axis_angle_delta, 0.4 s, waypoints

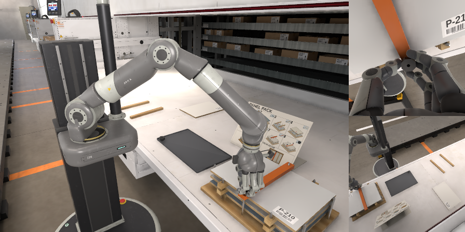R 488 473 716, 0 0 -100, 93 -37 0, 31, tips 0 -24 176, 30 7 174, 0 30 178, -30 9 174. Base. Camera 958 -153 1342, -78 49 -39, 54 84 -1

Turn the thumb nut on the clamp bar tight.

position: 0.4 0.0 0.1; rotation: 0.00 0.01 -1.00 25.8; gripper: 1.7; thumb: 0.0 2.0 -0.8; index: 0.0 0.0 0.0; middle: 0.0 -1.7 -0.5; ring: 0.0 0.0 0.0
base: 0.0 0.0 0.0
